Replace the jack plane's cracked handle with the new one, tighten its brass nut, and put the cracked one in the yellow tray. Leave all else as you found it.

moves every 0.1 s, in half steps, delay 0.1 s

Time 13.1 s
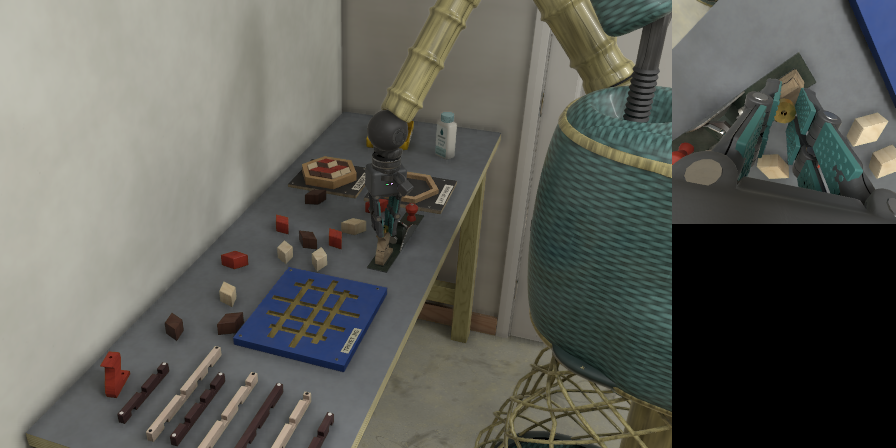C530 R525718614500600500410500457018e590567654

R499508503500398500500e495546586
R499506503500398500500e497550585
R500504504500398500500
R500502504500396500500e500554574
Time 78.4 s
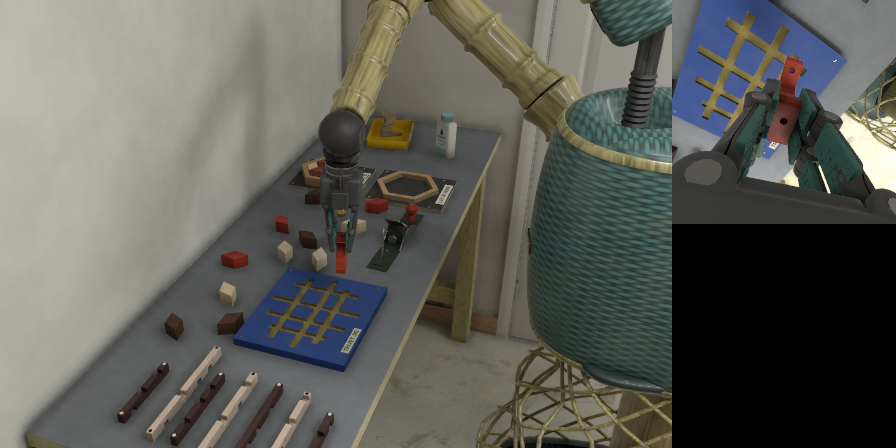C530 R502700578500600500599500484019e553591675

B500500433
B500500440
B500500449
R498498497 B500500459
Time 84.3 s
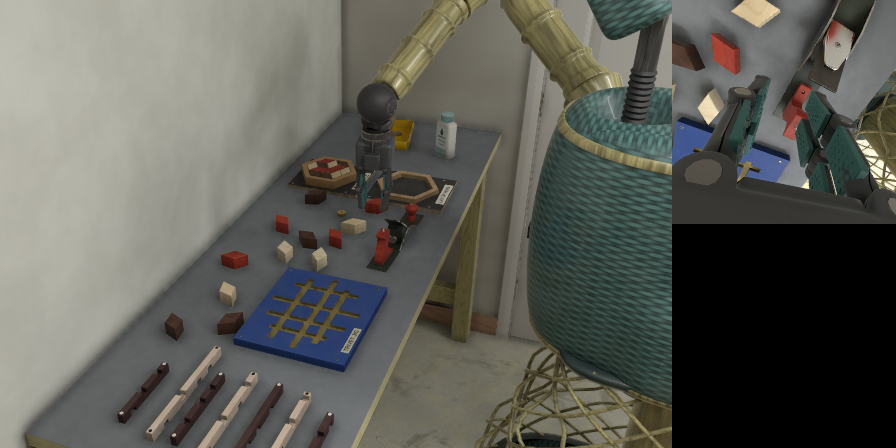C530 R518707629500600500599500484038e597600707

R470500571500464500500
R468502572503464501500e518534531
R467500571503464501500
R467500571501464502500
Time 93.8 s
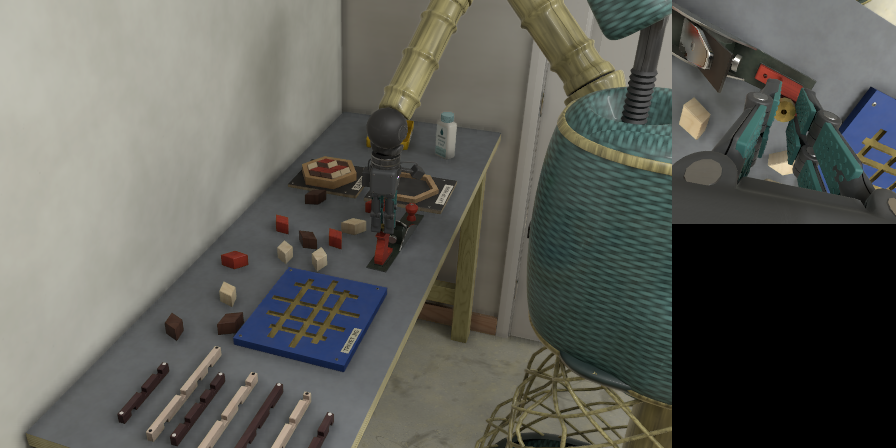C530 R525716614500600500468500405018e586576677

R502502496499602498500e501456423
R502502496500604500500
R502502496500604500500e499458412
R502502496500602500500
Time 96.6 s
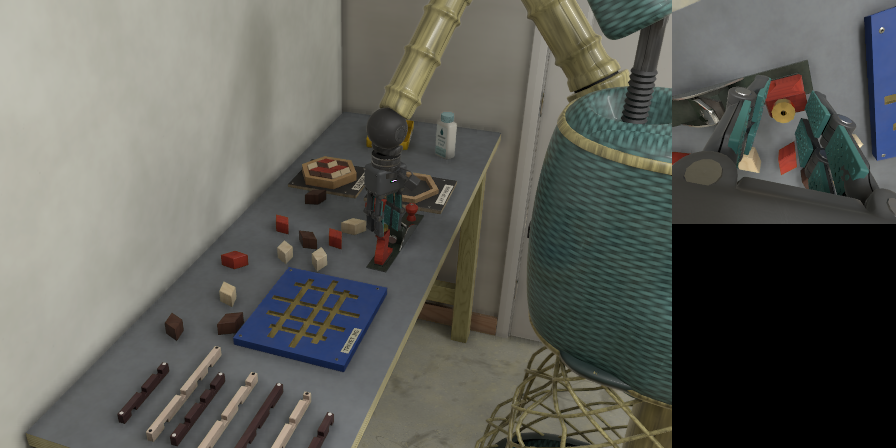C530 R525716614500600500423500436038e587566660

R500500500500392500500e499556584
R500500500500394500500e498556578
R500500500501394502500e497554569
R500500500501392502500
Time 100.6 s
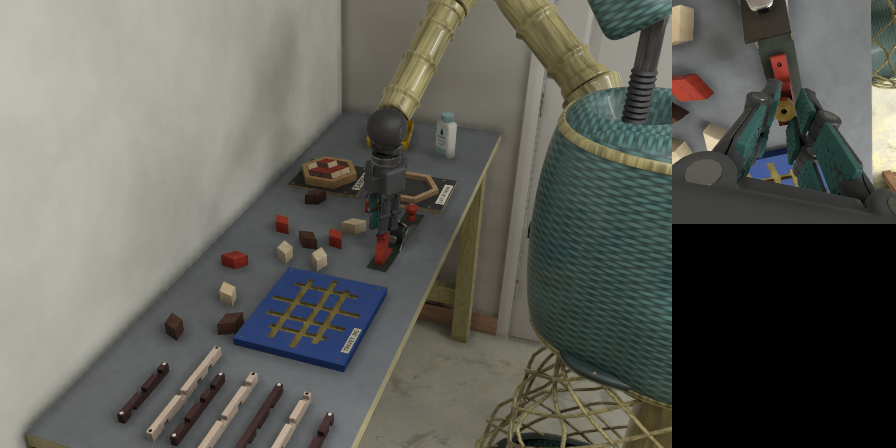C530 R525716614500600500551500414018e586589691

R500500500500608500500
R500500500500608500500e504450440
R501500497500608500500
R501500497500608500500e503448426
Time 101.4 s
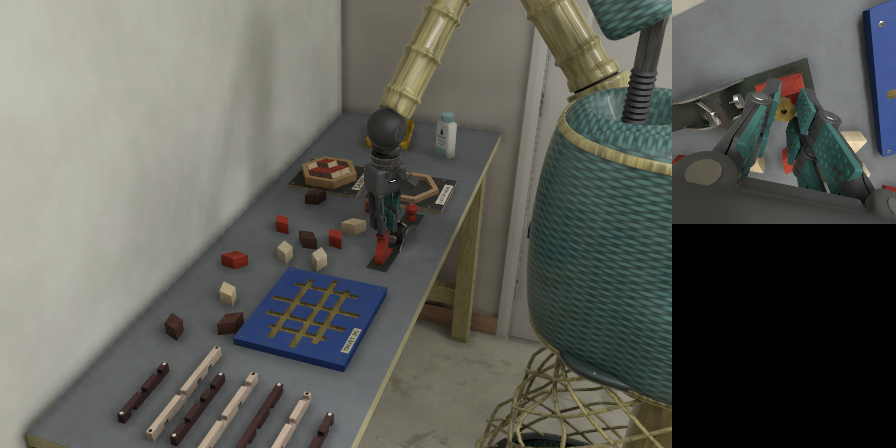C530 R525716614500600500410500457018e587567662

R501500497500608500500
R501500497500608500500e499470405
R501500497500608500500
R501500497500606500500e498480410
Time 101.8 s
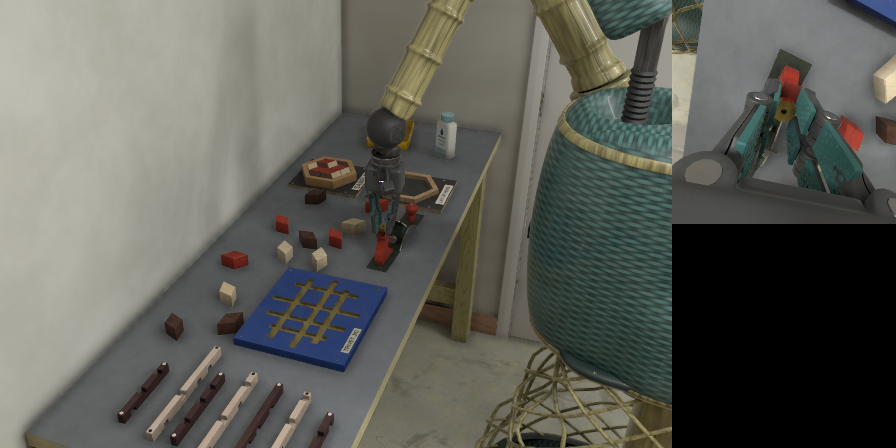C530 R525716614500600500407500538018e587559642

R501500497500594500500
R501500497500578500500e497488413
R501500497500546500500
R501500497500516500500
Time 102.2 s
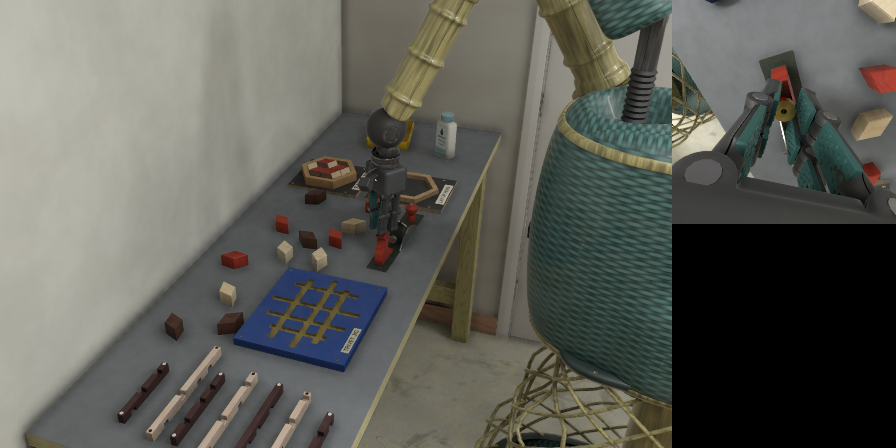C530 R525716614500600500450500586018e586555623

hold
hold
R501500497500466500520
R501500497500432500500
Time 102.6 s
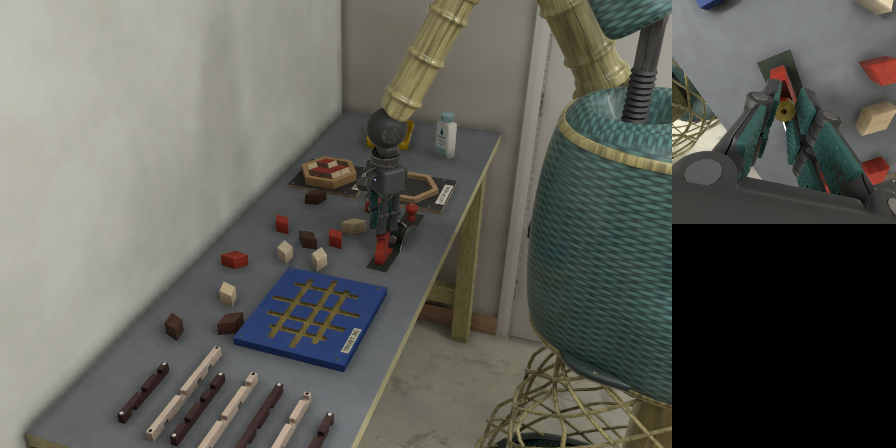C530 R525716614500600500450500587018e586555620

R500500500500410500500e500510567
R500500500500396500500e501516581
R500500500500392500500e500520591
R500500500501392502500e500524593
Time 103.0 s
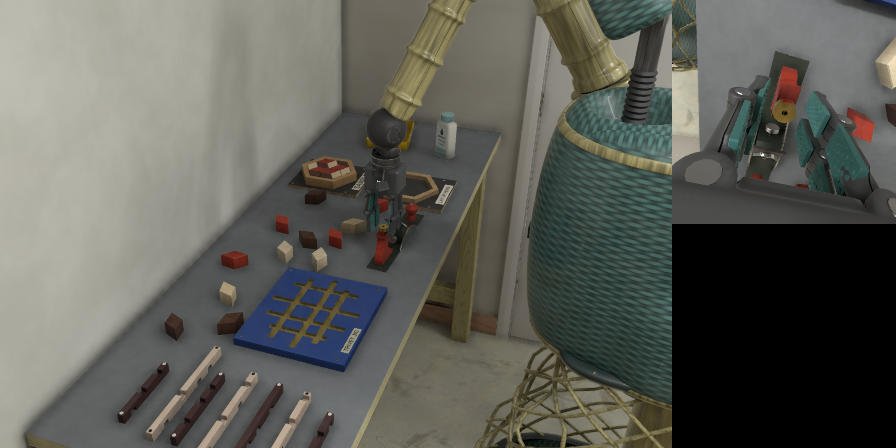C530 R525716614500600500405500533038e587557634

R500500500501392502500
R500500500500392500500e501538595
R500500500502394499500e500544598
R501500502502394499500
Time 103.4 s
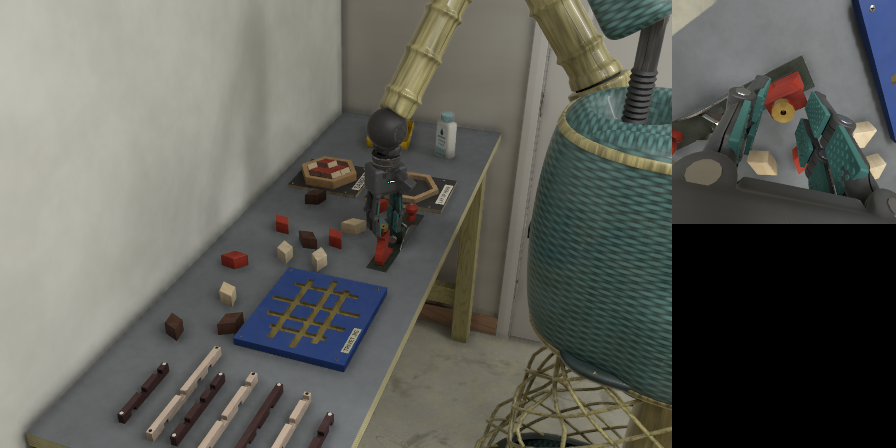C530 R525716614500600500412500452038e587563654

R500500500500392500500e497550588
R499500498500392500500e497554585
R500502500500394500500
R500502500500394500500e498556571
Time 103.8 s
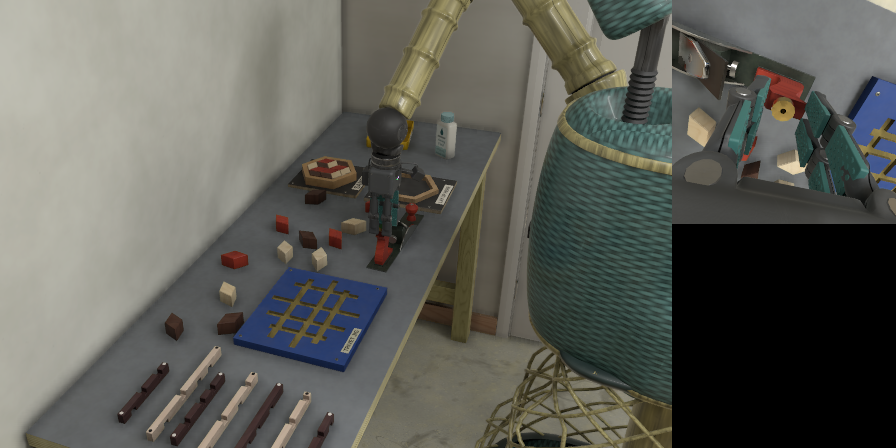C530 R525716614500600500475500403038e586574674

R500500500500392500500
R500500500500392500500e497554558
R500500500502392499500e497552553
R500500500501392502500
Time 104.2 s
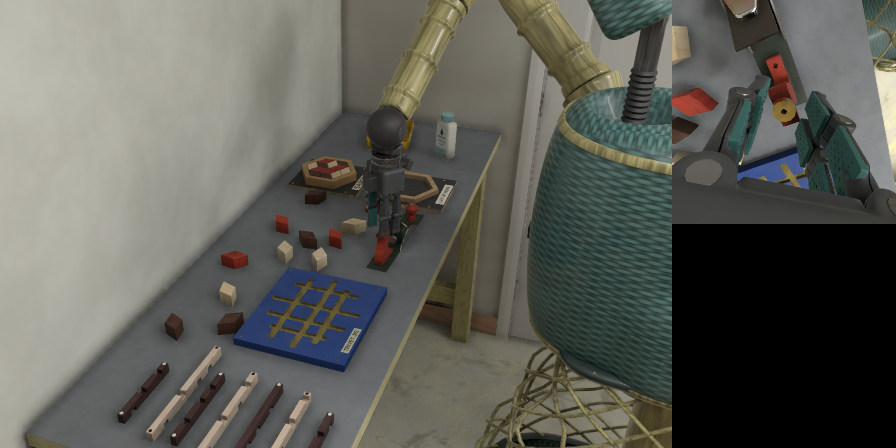C530 R525716614500600500554500416038e586586688

R500500500500392500500e498548540
R502500499500392500500e497548539
R499502498500394500500e497544534
R499500498501396502500e496540528
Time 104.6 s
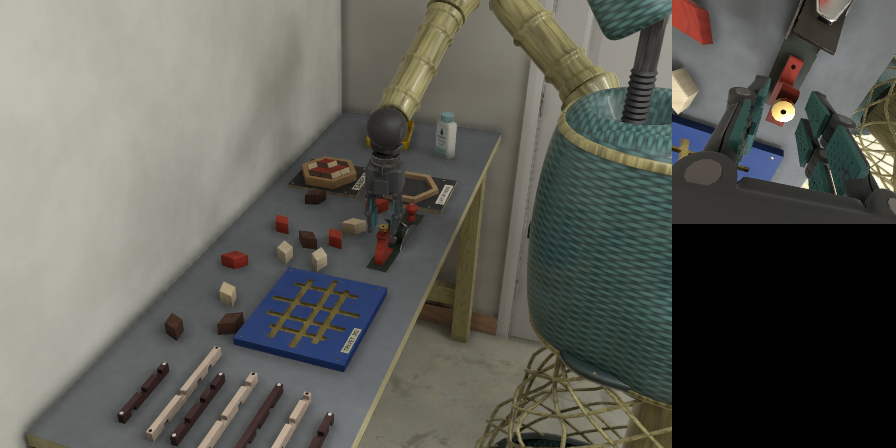C530 R525716614500600500599500483038e586596698

R502500499502398499500e497538527
R500500500502398499500
R500500500500398500500e499534522
R500500500500398500500e498538524
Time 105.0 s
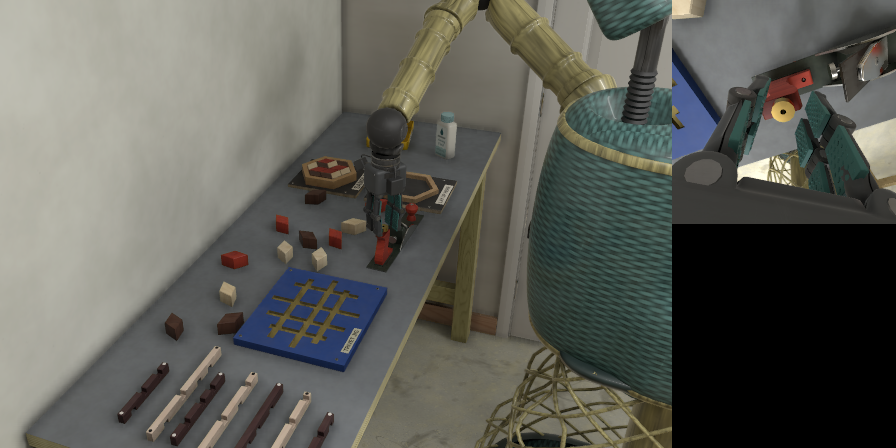C530 R525716614500600500582500558038e585605703

R500500500500396500500
R500502500500396500500e499532517
R499500498500398500500e499534517
R500500500500398500500e498532515
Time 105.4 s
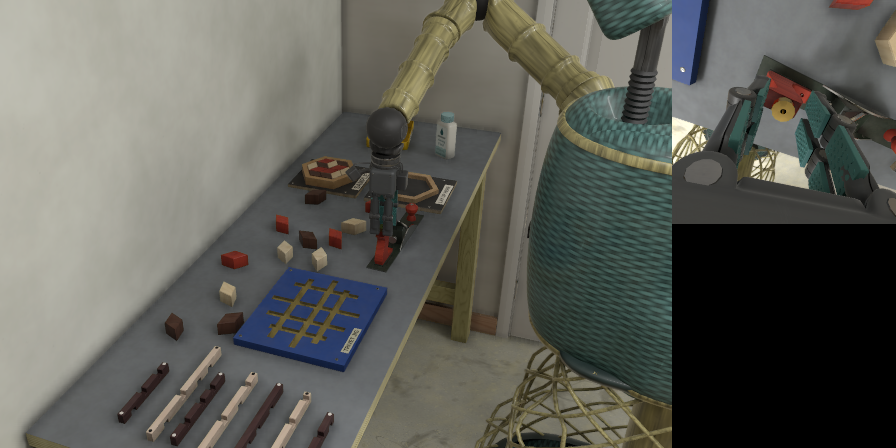C530 R525717614500600500516500599038e585612708

R500500500500402500500e498528513
R502500499500414500500
R501500497500456500471
R500500500500520500500e499496498
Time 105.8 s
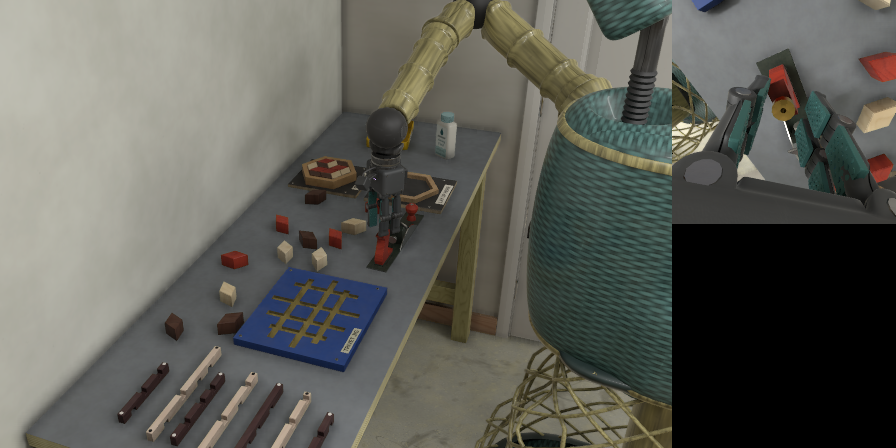C530 R525716614500600500452501588038e585618711

R500500500500570500500e500486493
R499500498500594500500
R500500500500602500500e501472486
R500500500500602500500
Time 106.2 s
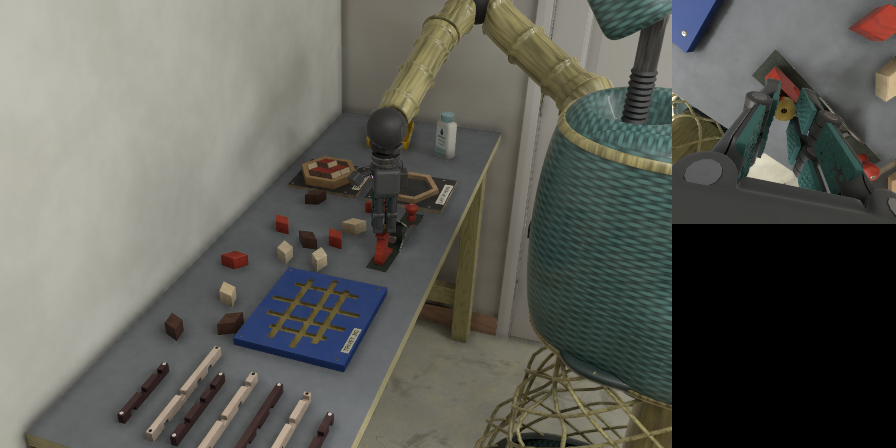C530 R525717614500600500513500599019e585613708

R500500500500602500500e501470483
R500500500500604500500e501472483
R500500500500604500500
R500500500500602500500e502466480
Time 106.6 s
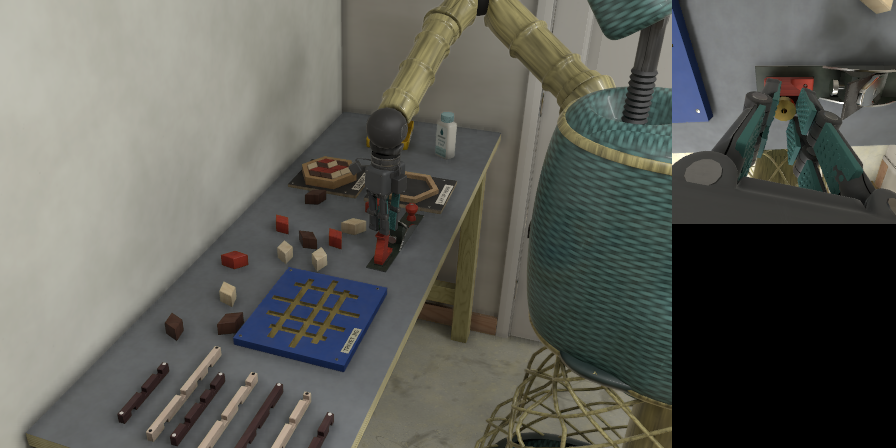C530 R525717614500600500579500561019e585606704

R500500500500602500500
R500500500500604500500e502464476
R500500500500604500500
R500500500500606500500e503458470
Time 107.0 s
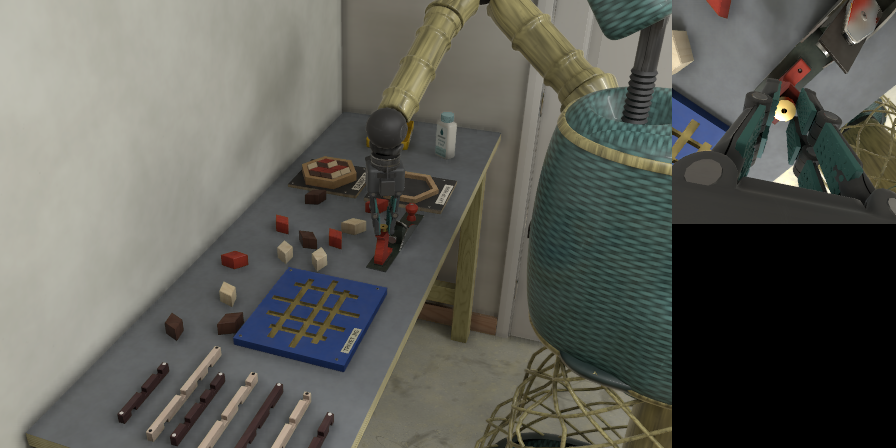C530 R525717614500600500599500487019e585598699

R502500499500608500500
R502500499500608500500e504454463
R502500499500608500500
R502500499500608500500e501452455
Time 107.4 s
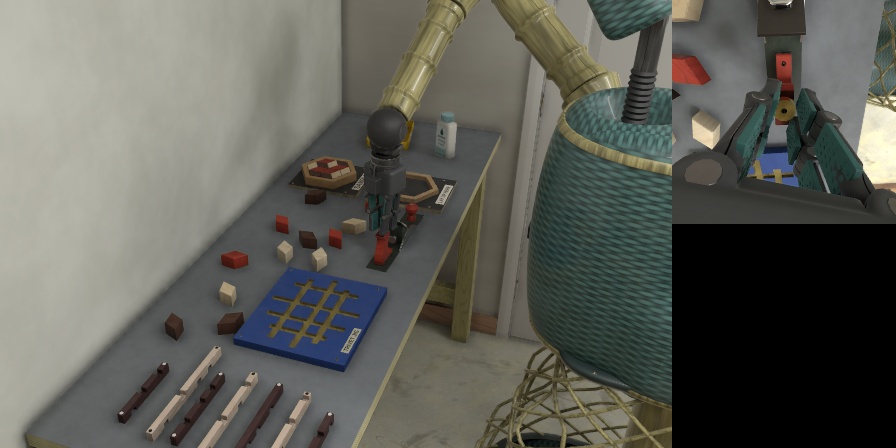C530 R525717614500600500566500425019e586591693

R502500499500608500500
R502500499499608498500e503448442
R503500498499608498500e503448438
R503500498500608500500e501446432
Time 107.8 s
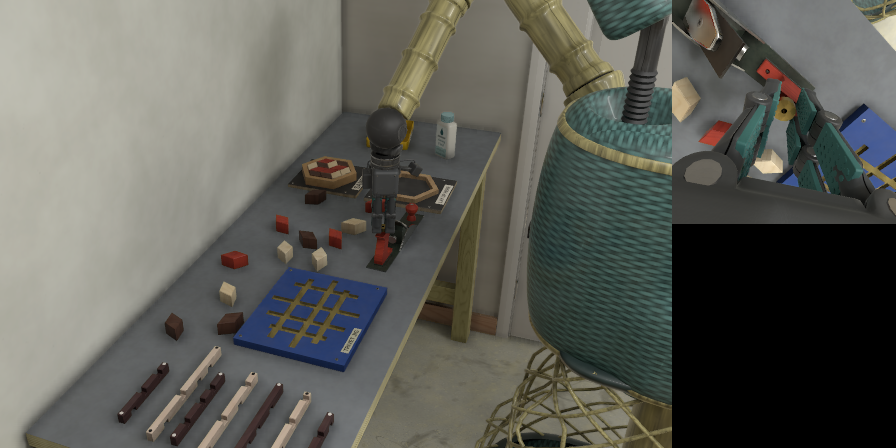C530 R525717614500600500489500401019e586580682

R503500498500608500500
R502500496500608500500e501448416
R502500496500608500500
R502500496499608498500
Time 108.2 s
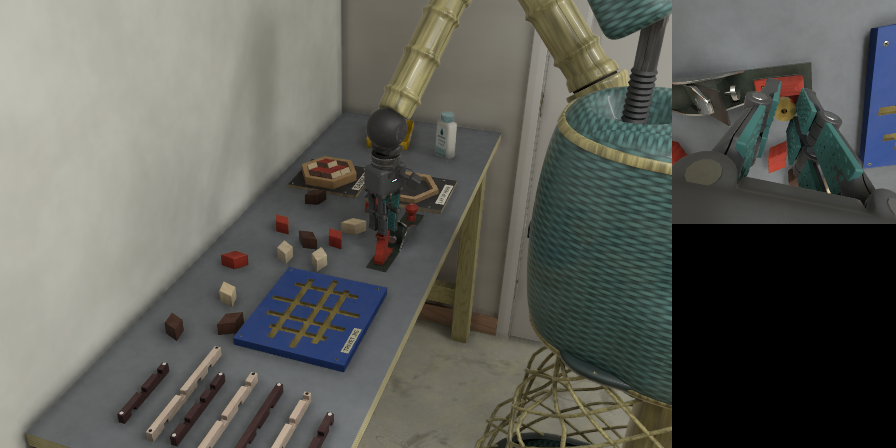C530 R525717614500600500419500441019e587569665

R502500496499608498500e500460407
R502500496500608500500e499466405
R502500496502608499500
R501500495502608499500e497476404
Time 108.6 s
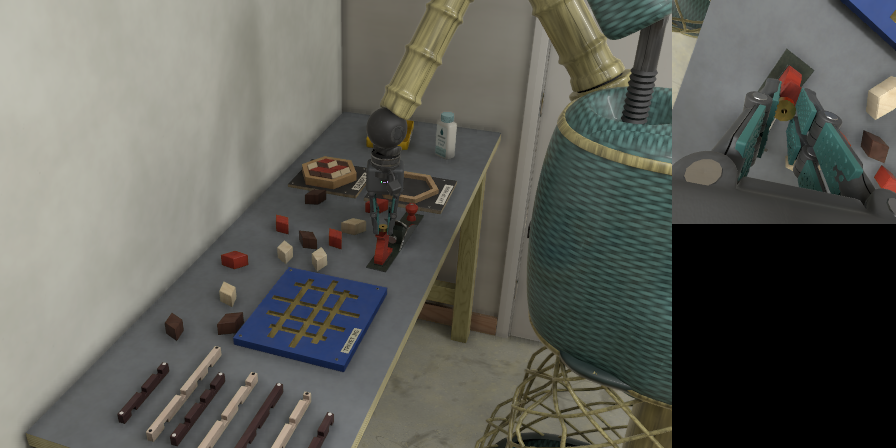C530 R525717614500600499402500519018e587560646

R501500495502606499500
R501500495499594498500
R501500495500576500500e497490413
R501500495500544500500
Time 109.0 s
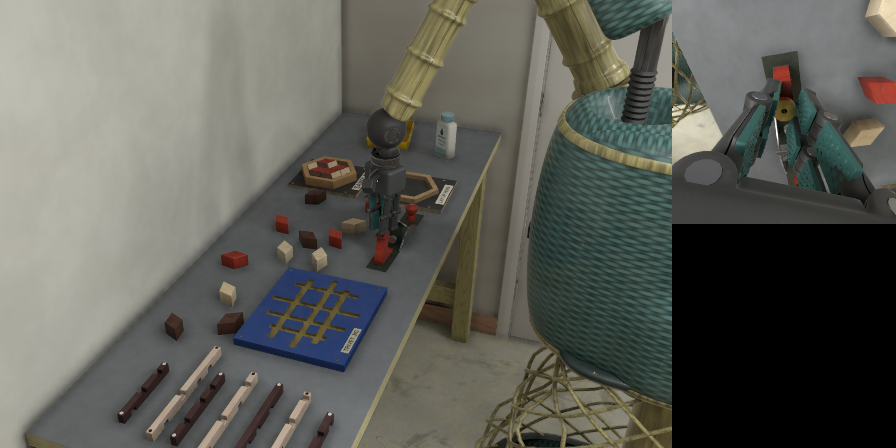C530 R525717614500600500441500581018e586556627

hold
R501500497
hold
R501500497500494500519
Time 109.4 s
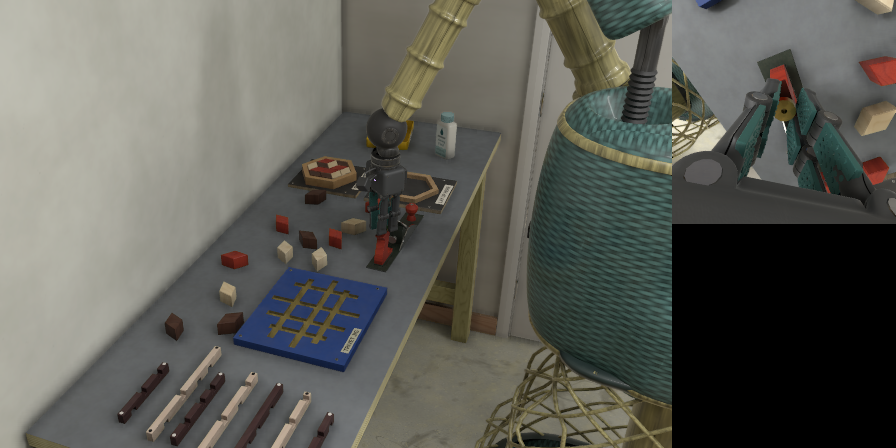C530 R525717614500600500452500588018e586555620

R500500496500468500500
R501500497500436500500
R500500500500412500500
R500500500500398500500e502514582
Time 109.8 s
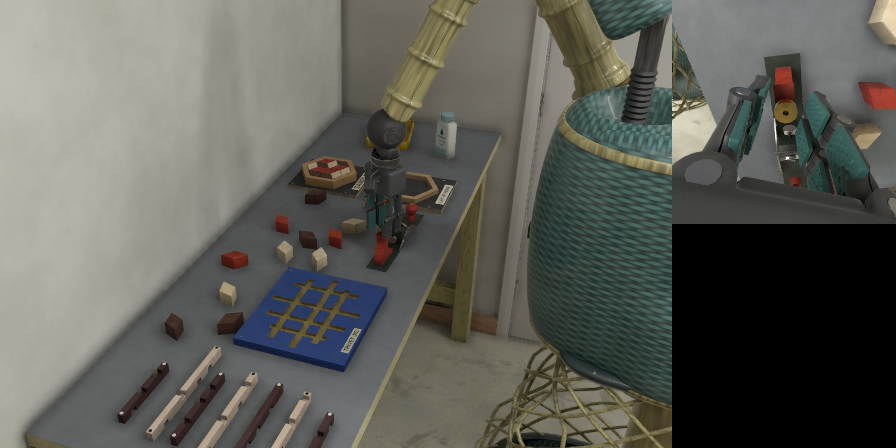C530 R525717614500600500426500567038e586555624

R500500500500392500500
R500500500500392500500e501524592
R500500500500394500500
R500500500500394500500e499534596
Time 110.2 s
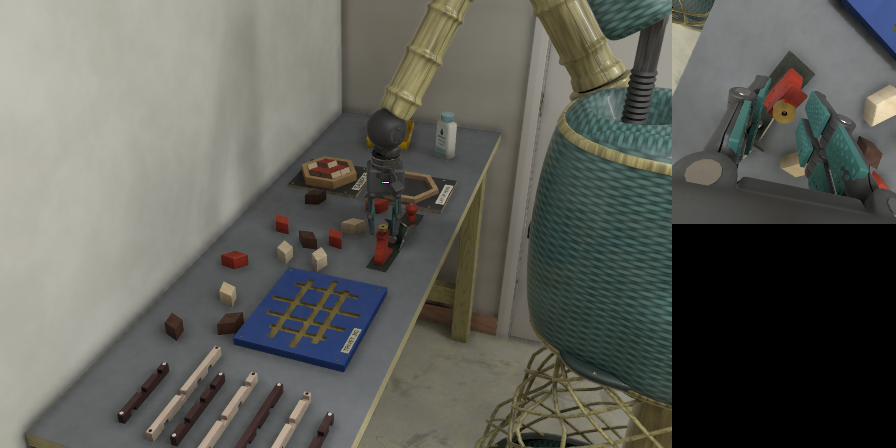C530 R525717614500600500400500492038e587559643

R500500500500392500500e498540599
R501500502500392500500e498546594
R500500500500392500500e499550589
R499500498501394502500e498552583
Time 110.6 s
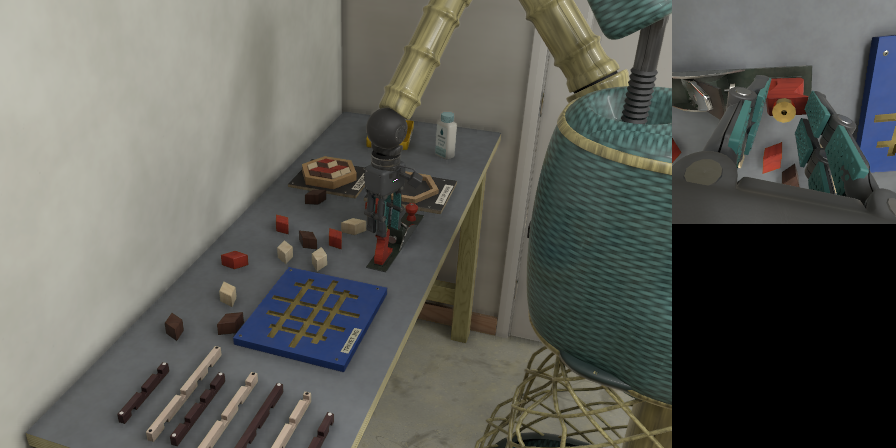C530 R525717614500600500447500415038e587570668

R500500500501394502500
R500500500502392499500e498554571
R500500500502392499500
R500502500500392500500e496554560
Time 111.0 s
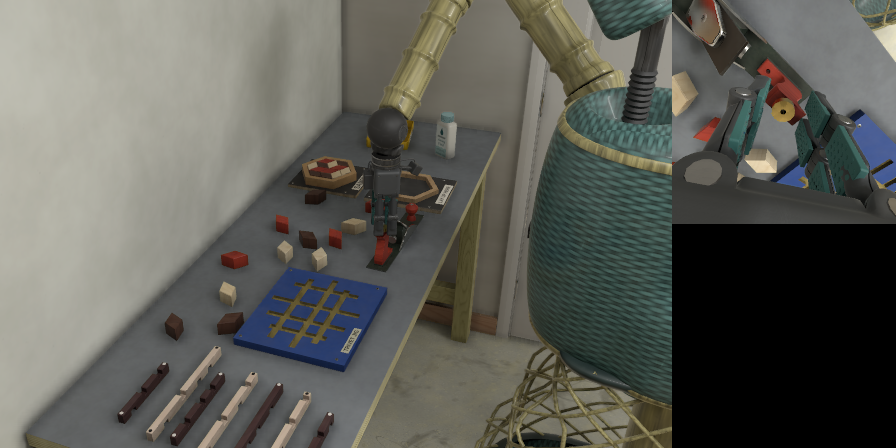C530 R525717614500600500516500401038e586579681

R500500500500392500500e497554558
R500500500500392500500
R499500498500392500500e497548541
R501500497500394500500e497548539
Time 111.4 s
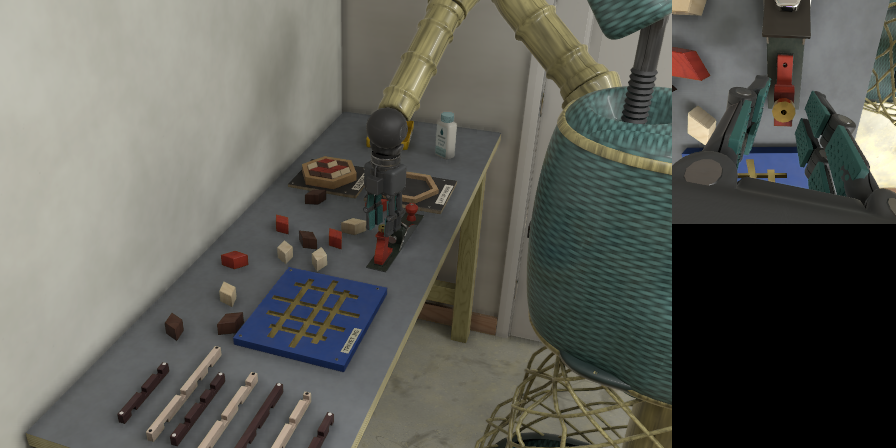C530 R525717614500600500584500445038e586590693

R502502499502396499500e497546534
R501500502503396501500
R500500500500396500500e498538529
R499500498500396500500
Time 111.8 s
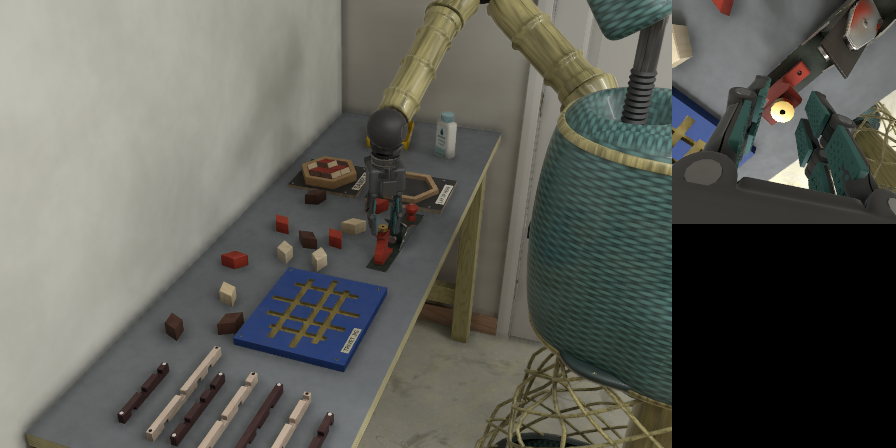C530 R525717614500600500597500522038e585600700

R500502500500398500500e497538523
R499500498500398500500
R500500500500398500500e499536522
R502500499500396500500
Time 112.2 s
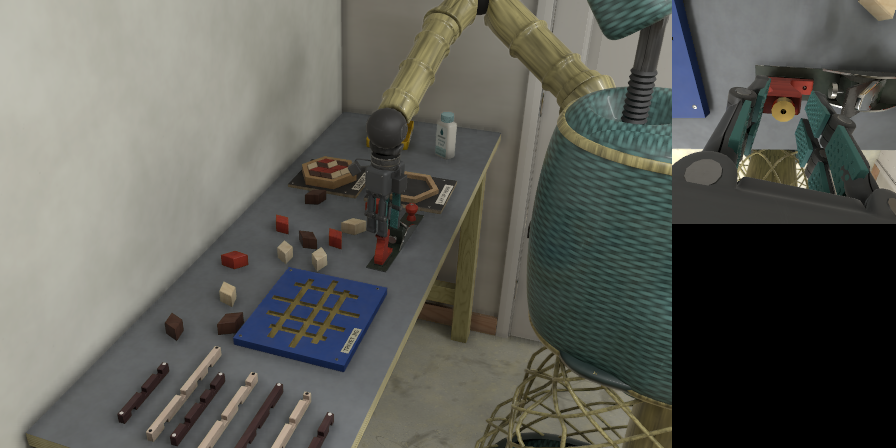C530 R525717614500600500553500585038e585608705

R500500500500396500500e499532517
R500500500503398501500e498534515
R500500500501404502500
R502500499500414500500e499522510
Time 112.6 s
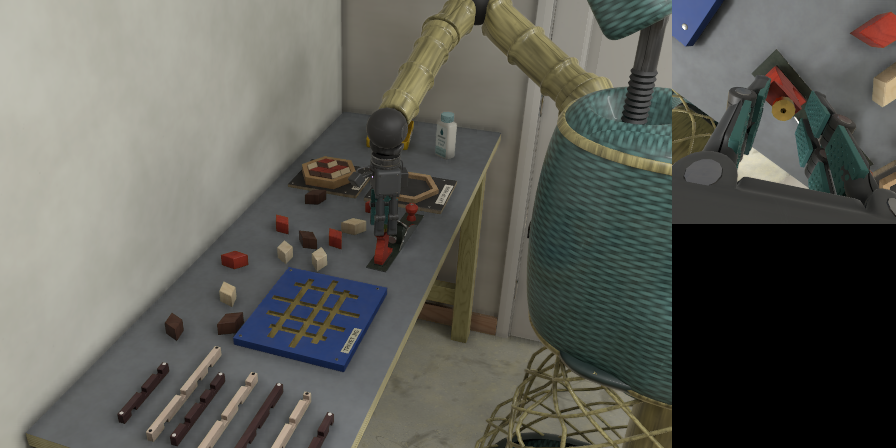C530 R525717614500600500478500598038e585615709

R499498498500456500471
R499502498500520500500
R500502500500568500500e499484491
R502498499500592500500
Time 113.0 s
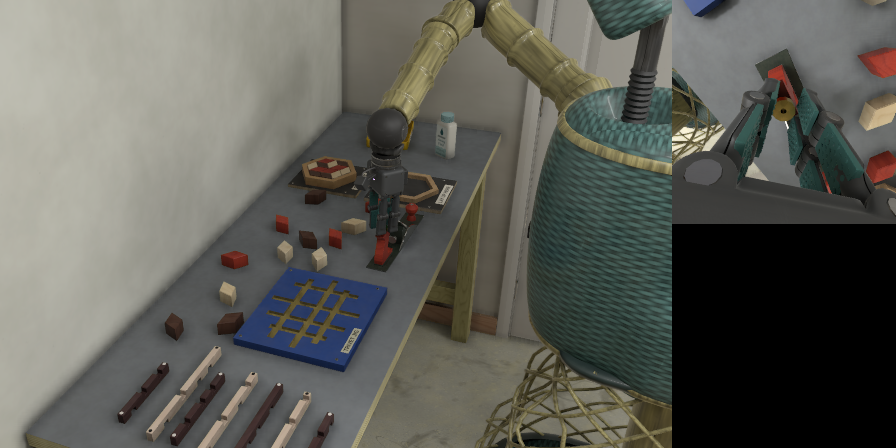C530 R525717614500600500466500594019e584617710

R502498499499602498500e501472486
R502498499499604498500
R502498499500604500500e502470485
R502498499500606500500
